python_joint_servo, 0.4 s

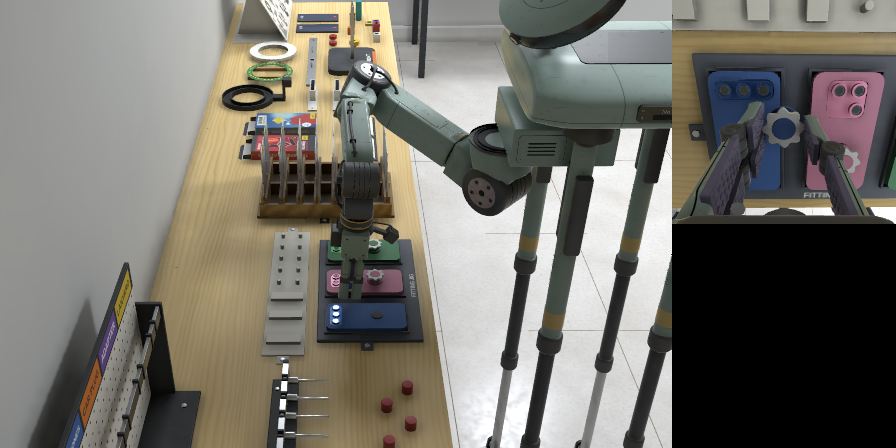R joints 43 109 -79 135 107 -85 92, 533 151 70, 8 -1 -100, 1 -100 1, 36. Torso joints 618. Base. Camera 548 1509 1120, 1 -83 -55, -100 0 -1
arm.servo_j([0.754, 1.899, -1.379, 2.353, 1.860, -1.487, 1.613])
arm.gripper.move(0.036)
torso.move(0.618)
base.move(0.000, 0.000, 0.000)

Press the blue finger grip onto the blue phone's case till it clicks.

arm.servo_j([0.591, 1.879, -1.354, 2.420, 1.871, -1.502, 1.845])
arm.gripper.move(0.027)
